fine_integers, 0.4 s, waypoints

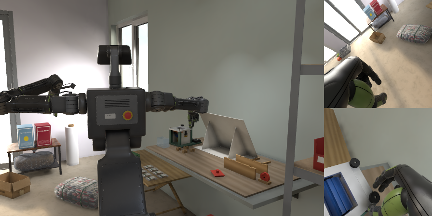R 523 -607 149, 1 1 -100, 83 -56 0, 33, tips 15 23 124, 24 71 126, 6 71 125, -10 40 66, -22 39 60. L 330 328 309, 0 1 -100, -94 -34 -1, 9, tips 15 -29 124, 15 -64 125, 7 -44 74, -10 -40 66, -22 -39 60. Base. Camera -1391 128 571, 96 -25 -14, -26 -97 0
52300,-60733,14897,-27700,-14651,-201,3261,1501,2310,12448,2380,7078,12564,576,7065,12535,-983,4004,6593,-2159,3873,5993,33010,32752,30907,-25614,18071,8,949,1513,-2949,12418,1541,-6406,12539,665,-4391,7426,-1019,-3996,6563,-2167,-3890,5950,0,0,0

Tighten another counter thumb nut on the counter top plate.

52158,-60488,14697,-27772,-14705,-170,1979,1511,3015,12450,2383,6221,12571,626,6347,12541,-988,4000,6585,-2138,3869,5999,32978,32755,30923,-25630,18129,46,924,1503,-2970,12414,1535,-6379,12533,661,-4395,7440,-1024,-3990,6567,-2175,-3967,5869,-2,-10,0
